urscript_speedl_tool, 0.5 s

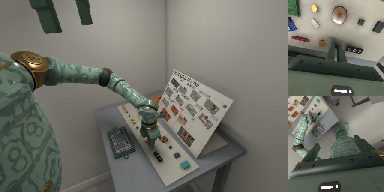R -120 6 277, 0 100 0, -5 0 -100, 110. L -13 575 517, 0 100 -1, 44 0 -90, 9. Base. Camera 603, -4 50 87, 100 8 0

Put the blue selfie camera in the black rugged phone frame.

speedl(in_tool([0.000, 0.000, 0.000, 0.00, 0.00, 0.00]), a=5) # right
rq_move(0) # right
speedl(in_tool([-0.007, -0.002, -0.022, 0.00, 0.00, 0.00]), a=5) # left
rq_move(241) # left
set_base([0.000, 0.000, 0.000])
